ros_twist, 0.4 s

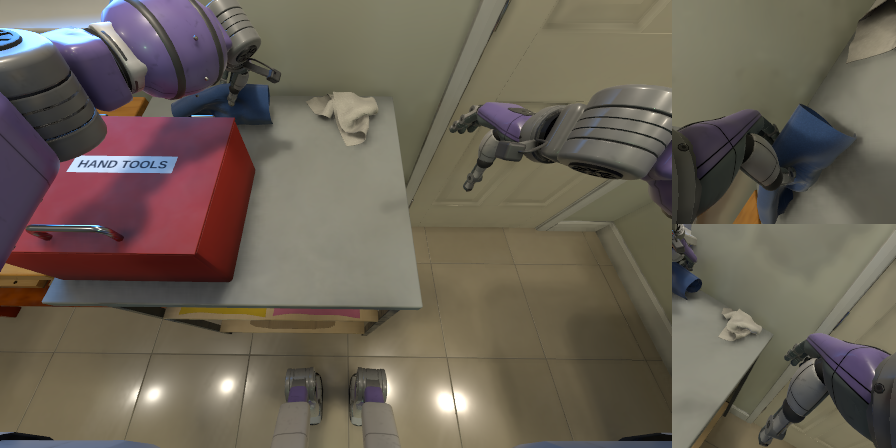R 466 -228 973, 17 11 -98, 98 2 17, 96, tips 15 -12 123, 22 106 124, 4 106 125, -13 107 121. L 703 250 919, -4 49 -87, -100 1 5, 24, tips 16 -31 123, 21 -70 125, 4 -70 126, -13 -63 121. Base. Head 0 62. Camera 142 0 1317, 47 0 -88, 0 -100 0

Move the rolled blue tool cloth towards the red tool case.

right_twist: {linear: {x: 0.000, y: 0.000, z: 0.000}, angular: {x: 0.00, y: 0.00, z: 0.00}}
right_gripper: {position: 0.096}
right_thumb: {thumb_x: 0.000, thumb_y: 0.000, thumb_z: 0.000}
right_index: {index_x: 0.000, index_y: 0.000, index_z: 0.000}
right_middle: {middle_x: 0.000, middle_y: 0.000, middle_z: 0.000}
right_ring: {ring_x: 0.000, ring_y: 0.000, ring_z: 0.000}
left_twist: {linear: {x: -0.045, y: 0.001, z: -0.043}, angular: {x: -0.04, y: 0.04, z: 0.00}}
left_gripper: {position: 0.008}
left_thumb: {thumb_x: 0.000, thumb_y: 0.000, thumb_z: 0.000}
left_index: {index_x: 0.000, index_y: 0.000, index_z: 0.000}
left_middle: {middle_x: 0.000, middle_y: 0.000, middle_z: 0.000}
left_ring: {ring_x: 0.000, ring_y: 0.000, ring_z: 0.000}
cmd_vel: {linear: {x: 0.000, y: 0.000}, angular: {z: 0.000}}
head: {pan: 0.00, tilt: 0.00}
